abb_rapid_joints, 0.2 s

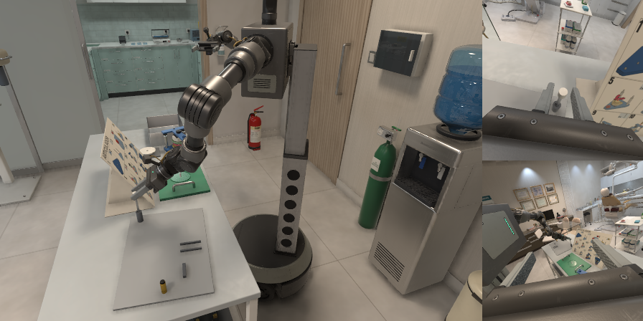R joints 34 60 -10 116 -54 47 -111, 434 -243 514, -2 100 -7, 100 1 -2, 110. L joints 51 77 -120 107 40 -48 -87, 434 588 137, 73 37 -57, 45 -89 0, 33. Torso joints 891. Base. Camera -125 1345 749, 19 -85 -48, -98 -22 0
T_ROB_R: MoveAbsJ [33.6,59.5,-9.7,115.6,-54.5,47.2,-110.6], vmax, fine, tool0;
T_ROB_R: g_MoveTo 110.0;
T_ROB_L: MoveAbsJ [50.9,77.3,-119.8,106.7,39.7,-48.3,-87.0], vmax, fine, tool0;
T_ROB_L: g_MoveTo 33.1;
Set_torso [891.4];
Set_base [0.0,0.0,0.0];

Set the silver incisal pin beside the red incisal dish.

T_ROB_R: MoveAbsJ [33.6,59.5,-9.7,115.6,-54.5,47.3,-110.6], vmax, fine, tool0;
T_ROB_L: MoveAbsJ [50.8,76.7,-119.6,105.8,39.1,-48.1,-86.2], vmax, fine, tool0;
Set_base [0.1,0.1,0.0];
